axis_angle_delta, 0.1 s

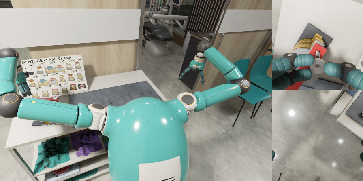R 324 -412 262, 0 0 -100, 67 74 0, 126, tips 0 -75 146, 12 74 147, -12 74 147. L 363 615 223, 0 0 -100, 91 42 0, 14, tips 0 17 130, 12 -12 130, -12 -15 131. Base. Camera -423 205 810, 76 -23 -61, -23 -97 8

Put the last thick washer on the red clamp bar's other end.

left position: 0.0 -0.1 -1.3; rotation: 0.19 -0.74 -0.65 0.1; gripper: 0.0; thumb: 0.0 -0.2 -0.1; index: 0.0 0.1 -0.1; middle: 0.0 0.3 -0.1
base: 0.0 0.0 0.0
